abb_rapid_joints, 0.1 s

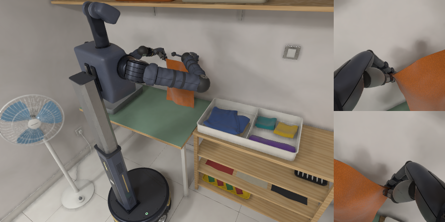R joints 62 41 -71 101 26 -42 64, 652 -83 1214, 36 33 -87, 88 20 44, 0, tips 15 37 125, 18 50 125, 4 49 127, -13 47 122, -27 49 110. L joints 33 28 -37 115 2 -72 57, 611 133 1214, 46 -15 -88, -89 -14 -44, 0, tips 15 -43 126, 25 -53 126, 3 -49 127, -13 -47 122, -28 -49 110. Torso joints 937. Base. Camera -480 -988 1880, 55 58 -60, 68 -73 -9
T_ROB_R: MoveAbsJ [62.0,41.0,-70.8,101.0,26.0,-41.6,63.9], vmax, fine, tool0;
T_ROB_R: g_MoveTo 0.0;
T_ROB_R: Set_thumb [14.8,37.5,125.0];
T_ROB_R: Set_index [18.3,50.2,125.4];
T_ROB_R: Set_middle [4.0,49.0,126.8];
T_ROB_R: Set_ring [-12.7,47.3,121.7];
T_ROB_R: Set_little [-27.4,49.1,109.6];
T_ROB_L: MoveAbsJ [32.8,28.4,-37.3,115.3,2.0,-72.4,56.6], vmax, fine, tool0;
T_ROB_L: g_MoveTo 0.0;
T_ROB_L: Set_thumb [14.7,-43.3,125.5];
T_ROB_L: Set_index [24.9,-52.7,126.5];
T_ROB_L: Set_middle [2.7,-49.3,126.6];
T_ROB_L: Set_ring [-12.7,-46.8,122.0];
T_ROB_L: Set_little [-27.6,-48.6,109.6];
Set_torso [936.9];
Set_base [0.0,0.0,0.0];

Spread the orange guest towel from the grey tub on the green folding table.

T_ROB_R: MoveAbsJ [58.9,40.8,-69.8,101.1,21.3,-41.6,66.1], vmax, fine, tool0;
T_ROB_R: g_MoveTo 0.5;
T_ROB_R: Set_thumb [17.4,59.9,116.4];
T_ROB_R: Set_index [19.2,37.2,120.6];
T_ROB_R: Set_middle [4.8,40.8,122.5];
T_ROB_R: Set_ring [-12.7,48.0,121.7];
T_ROB_L: MoveAbsJ [30.2,28.3,-37.3,114.9,-0.5,-70.3,58.3], vmax, fine, tool0;
T_ROB_L: g_MoveTo 0.2;
T_ROB_L: Set_thumb [17.3,-67.8,115.5];
T_ROB_L: Set_index [20.0,-37.3,120.3];
T_ROB_L: Set_middle [4.5,-41.4,122.3];
T_ROB_L: Set_ring [-12.6,-47.7,122.0];
T_ROB_L: Set_little [-27.6,-48.6,109.5];
Set_base [-0.1,0.0,0.0];
